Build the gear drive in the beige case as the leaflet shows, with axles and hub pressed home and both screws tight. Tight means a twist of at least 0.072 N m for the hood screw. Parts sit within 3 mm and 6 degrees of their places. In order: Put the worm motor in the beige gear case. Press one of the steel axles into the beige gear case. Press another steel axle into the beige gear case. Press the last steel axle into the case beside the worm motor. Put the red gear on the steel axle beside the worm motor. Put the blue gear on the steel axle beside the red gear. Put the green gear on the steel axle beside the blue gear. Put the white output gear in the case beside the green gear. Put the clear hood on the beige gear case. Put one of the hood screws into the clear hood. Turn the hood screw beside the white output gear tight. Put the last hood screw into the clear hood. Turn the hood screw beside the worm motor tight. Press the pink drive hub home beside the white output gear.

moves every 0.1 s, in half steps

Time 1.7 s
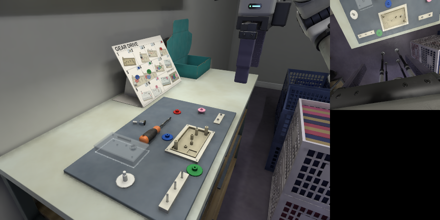C528 R539528346500600500552500585110e604505400

R500500500500500500460
R495500504500504500460
R491498511500512500460
R480504523500526500500
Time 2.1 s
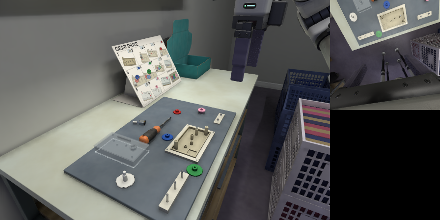C528 R538528348500600500558500582099e604504400

R468514534500540500460
R454526548500556500460e500500500
R441534560500570500460e492502502
R432544570500582500468e479514510
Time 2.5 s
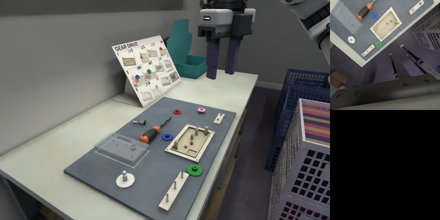C528 R527534359501600499587500549041e604503399

R428550577502588501500e472518513
R427558579502592501500e465526517
R425562577502592501500e464524515
R424568579502592501500e456534516
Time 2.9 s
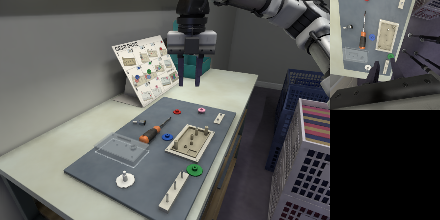C528 R514544374501600500600499492031e597508402

R424570579502592501500e455530514
R422572578500592500500
R422572578502592501500e447534511
R424572579502592501500e442546512
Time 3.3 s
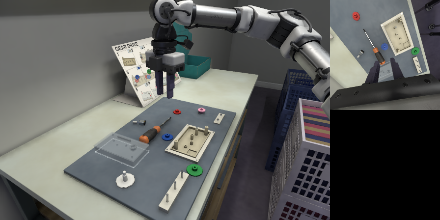C528 R498559391501600500573499431031e586514405

R425572577500592500500
R427566574502588501500
R432562567503582499500
R443558558503570499500
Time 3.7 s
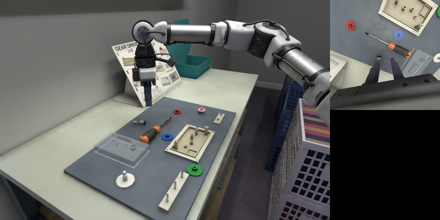C528 R482575409501600499510499401031e573521405

R453552546502556501500
R466540533502538501500
R480532520502524501500
R487522508502512501500
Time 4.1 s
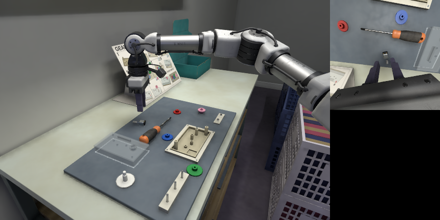C528 R476582416501600500486500401031e565526404

R495514504
R499508502500502500500
R500506500
hold
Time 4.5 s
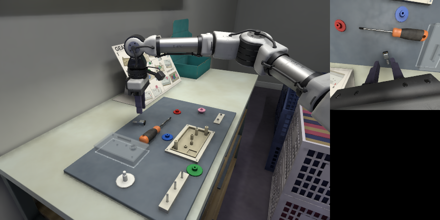C528 R476584416501600500483500401031e565527404

hold
hold
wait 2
R501516496501498503500
R501534491502498504500
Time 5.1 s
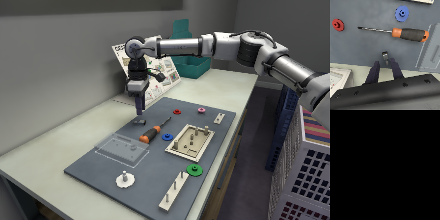C528 R476587415499600500484500401031e565528404

R502546494
R499546497
R498538499
R498526499
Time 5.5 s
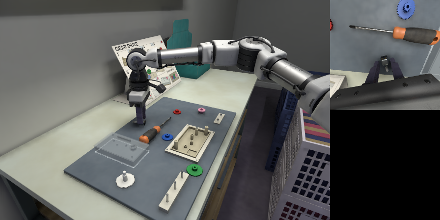C528 R476595415499600501484501401031e566531406

R500514500
hold
hold
hold
R500500500500500500469
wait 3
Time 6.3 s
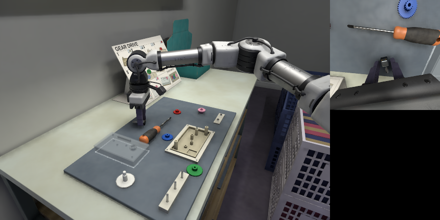C528 R476597415499600501484501401031e566532406

hold
hold
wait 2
R500494500
R500484500
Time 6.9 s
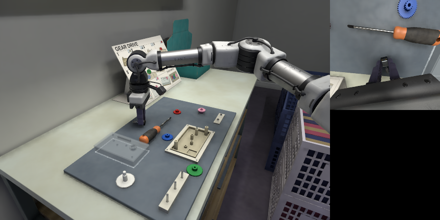C528 R476596415499600501484501401019e566532406

R503472495
R509458489500502500500
R520452480500506500500
R534452470500508500500
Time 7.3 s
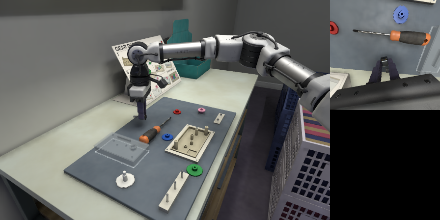C528 R478588413499600501482501402019e569528406

R549460455500510500500
R561466440500514500500
R571474429500516500500e562480507
R577480424498518499500e564498511
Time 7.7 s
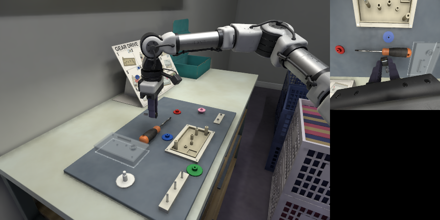C528 R490581400498600502473501404019e581521407

R579488420498518499500e565494507
R580496419498518499500e556502506
R577504424500518500500e552516508
R571512429500516500500e546514506
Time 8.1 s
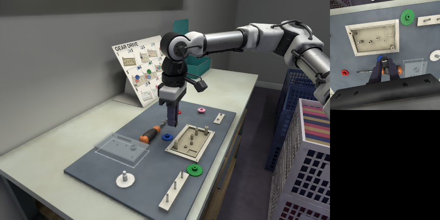C528 R506580383498600502460501408019e594522408

R560520439498514499500
R547528450498512499500
R536538464498508499500
R523546477498504499500
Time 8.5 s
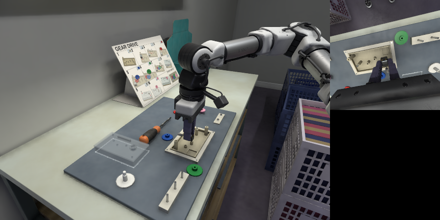C528 R516585373499600502453501412019e600522408

R510540488
R503524495500502500500
R501510498
R500504500
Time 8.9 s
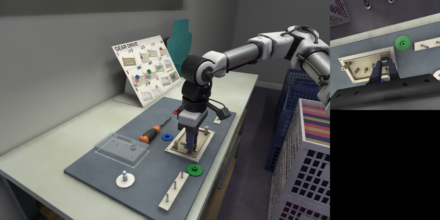C528 R518592371499600501451501413019e600525409

hold
hold
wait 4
R501502498
R501508498498500499500
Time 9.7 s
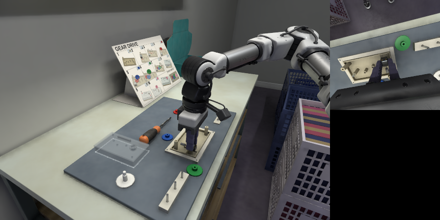C528 R518593371499600501452501413019e600525409

R501512498
R501512498499502497500
R501510498
R500510500498500499500
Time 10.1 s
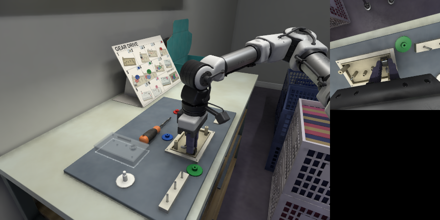C528 R518595370501600501451501413019e599526409

R500510500
R500500500500500500500
hold
hold
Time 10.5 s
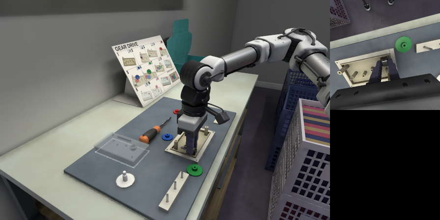C528 R518595370501600500451500413019e599526409

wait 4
R501500503
hold
hold
R499504502
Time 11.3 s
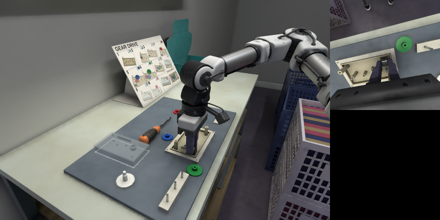C528 R519595371501600500451500413019e599526409

R500506500
R500508500
hold
hold
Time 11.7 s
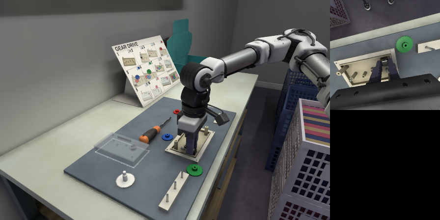C528 R519596371501600500451500413019e599527410

R500500500
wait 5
R500500500499500502510
R500500500499500502508
hold
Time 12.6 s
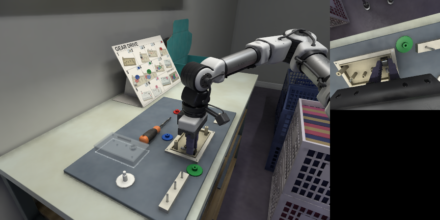C528 R519596371500600500451500413019e600527410

hold
hold
hold
R500496500
R500484500
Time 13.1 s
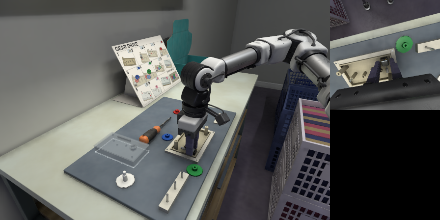C528 R519596371500600500451500413027e600527410

R498474496502498501500
R496468488502492501500
R493468474501484498500
R485468457500474500500
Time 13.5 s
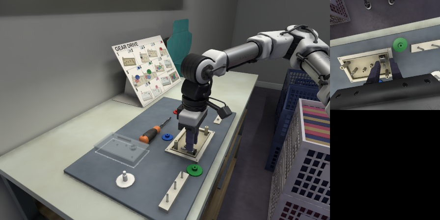C528 R518590368500600501456500410027e598524409

R479472438500464500500
R477476422500454500500
R476482420500454500500
R479490431500460500500
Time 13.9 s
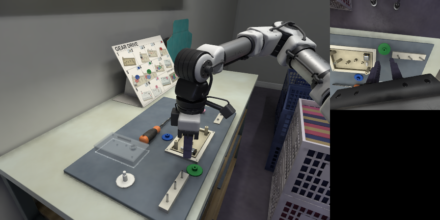C528 R513585353500600501485501401027e585521407

R484500448500470500500
R490510467497482501500
R495514482497490501500
R497512493
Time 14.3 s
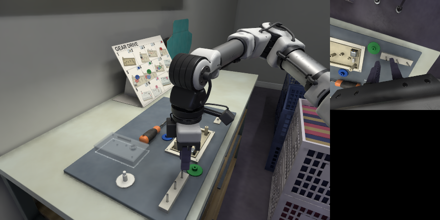C528 R510586345499600500501500400027e577522406

R498508499
R500506500
hold
hold
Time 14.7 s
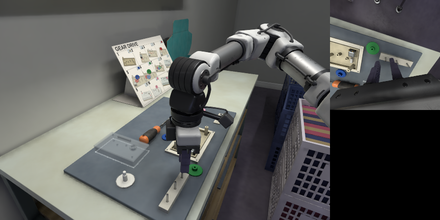C528 R510587345499600500502500400027e576523406

hold
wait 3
R501510498
R501520498501500498500
R499526497
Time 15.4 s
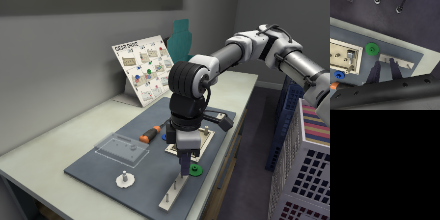C528 R510590344500600500502500400027e576523406

R499528497
R501522498
R500516500
hold
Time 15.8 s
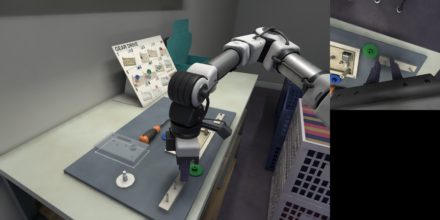C528 R510594344500600500502500400027e575525407

hold
R500500500
hold
R500500500500500500473
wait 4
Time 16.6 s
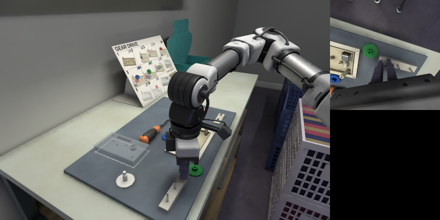C528 R510594344500600500502500400005e574525407

hold
hold
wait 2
R500492500
R500484500
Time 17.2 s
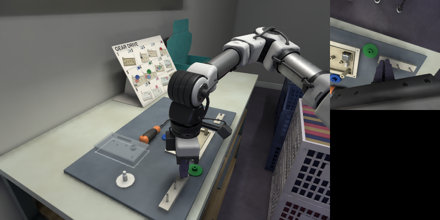C528 R510594344500600500502500400003e575525407

R500478500
R501476503
R503476509500494500500
R504478519500486500500
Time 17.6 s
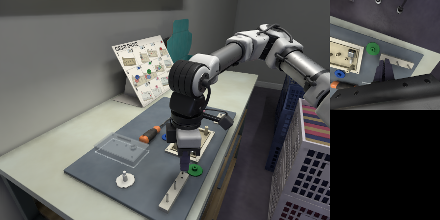C528 R510589345500600500503500400003e576523406

R507478536500476500500
R512480554500466500500
R516482573500454500500
R519484587500444500500e570536517
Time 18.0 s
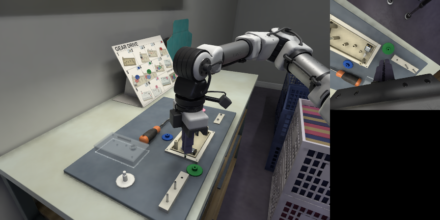C528 R513584356500600500528500404003e586526409

R524486598500436500500e574542515
R524490602502434501500
R523494596503438499500
R522498586501442498500
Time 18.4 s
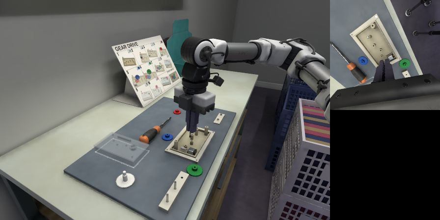C528 R519582379500600500571500430003e601534411

R518502571500452500500
R513506557500462500500
R509512537502474501500
R505516522502486501500
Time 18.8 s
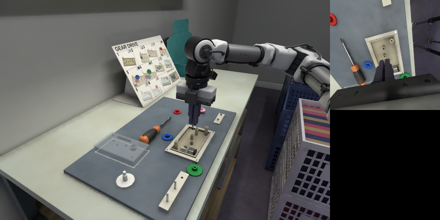C528 R522584389499600500586501450003e608539411

R502516508500494500500
R499516502
R500514500
R500510500
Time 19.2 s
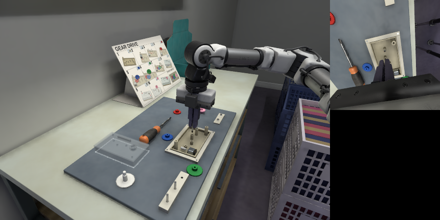C528 R522587390499600500587500451003e609541411

hold
R500502500
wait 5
R500502500
R498506499501500498500
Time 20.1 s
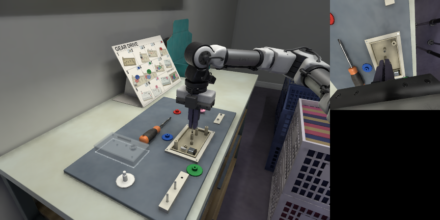C528 R522587390499600500587500451003e609541411

R499508497
R501510498
R500512500
R500512500
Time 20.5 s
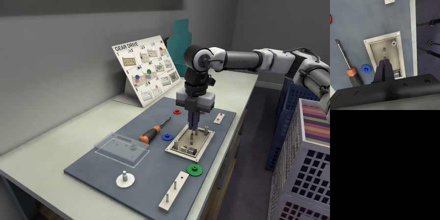C528 R522590390500600500587500451003e609542411

R500512500
R500510500
R500510500
R500512500
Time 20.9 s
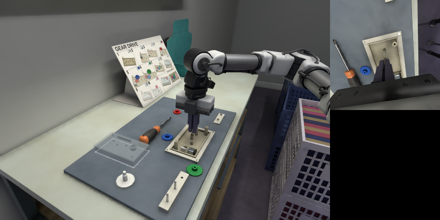C528 R522592390500600500587500451003e609543411

R500512500
R500512500
R500512500
R500516500
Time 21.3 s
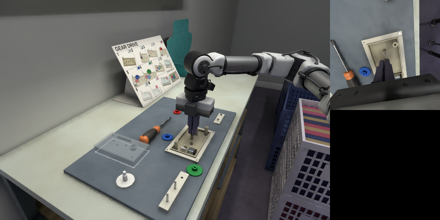C528 R522593390500600501587500451003e609544412

hold
R500510500
R500506500
R500502500
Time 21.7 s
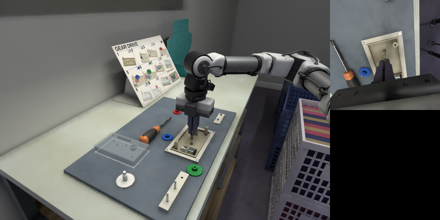C528 R522593390500600500587500451003e609544412

hold
hold
R500500500500500500514
hold
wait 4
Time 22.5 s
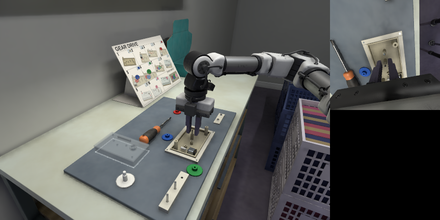C528 R522593390500600500587500451017e609544412

R500492500
R500478500
R499470494
R495472485
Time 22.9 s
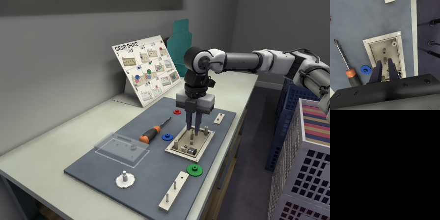C528 R522590390500600500587500451017e609542411

R490476467
R484480448
R478482428
R472486407
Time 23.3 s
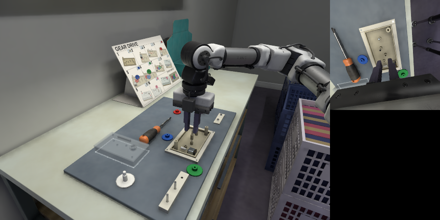C528 R518585379500600500587500451017e602538412

R466488391e417482498
R464492380e400482492
R465494383e397480485
R469498391
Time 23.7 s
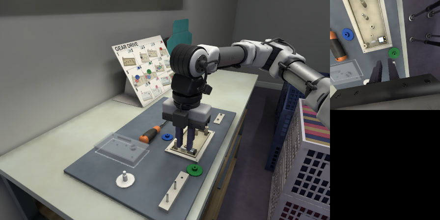C528 R510583355500600501587500451017e582533410

R472502407
R477506425
R485512447
R492516466
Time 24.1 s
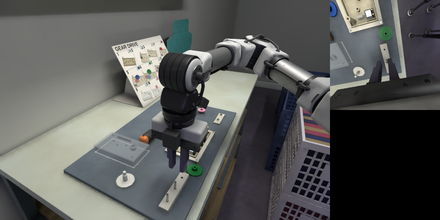C528 R505584339500600501587500451017e566531405

R495514482
R497512493
R498508499
R500504500
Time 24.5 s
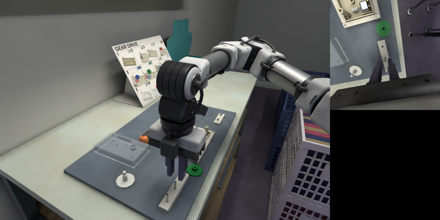C528 R505587336500600500587500451017e564532405

R500502500
hold
hold
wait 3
R500510500
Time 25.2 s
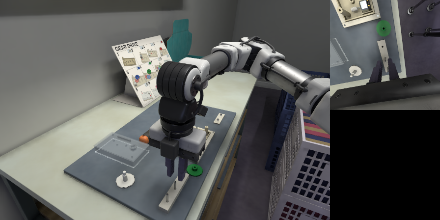C528 R505587336500600500587500451017e564532405

R501520498
R501526498
R500528500
R500522500
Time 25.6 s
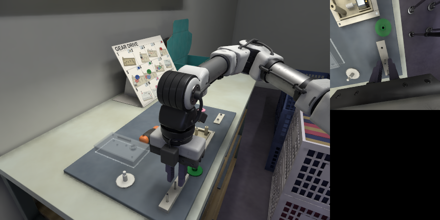C528 R505592336500600500587500451017e563534405

R500516500
hold
hold
R500500500
hold
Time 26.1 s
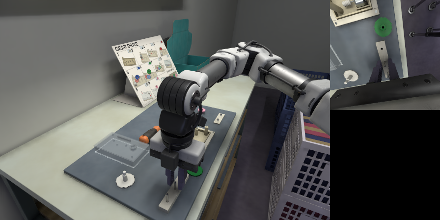C528 R505594336500600500587500451017e563535405

R500500500500498500483
hold
hold
hold
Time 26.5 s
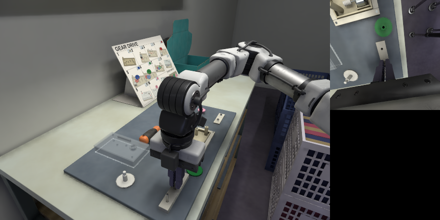C528 R505594336500600500588500452004e563535405

hold
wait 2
R500492500
R500484500
R500478500
